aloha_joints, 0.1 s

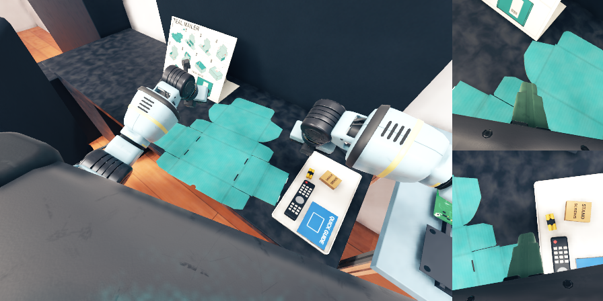R joints 94 19 -92 86 52 -80 83, 580 -81 902, 41 -9 -91, -19 -98 1, 0. L joints 55 24 -19 80 19 -74 22, 670 338 903, 61 8 -79, 15 -99 1, 0. Torso joints 473. Base. Head 21 53. Camera 140 23 1384, 56 22 -80, 36 -93 0
[0.961, 0.414, -0.323, 1.399, 0.327, -1.296, 0.377, 0.00, 1.642, 0.332, -1.608, 1.509, 0.914, -1.388, 1.451, 0.00, 0.473, 0.000, 0.000, 0.000, 0.365, 0.924]

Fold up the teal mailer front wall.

[0.962, 0.414, -0.324, 1.399, 0.327, -1.297, 0.378, 0.00, 1.642, 0.333, -1.608, 1.510, 0.914, -1.388, 1.451, 0.00, 0.473, -0.012, 0.024, 0.021, 0.366, 0.924]
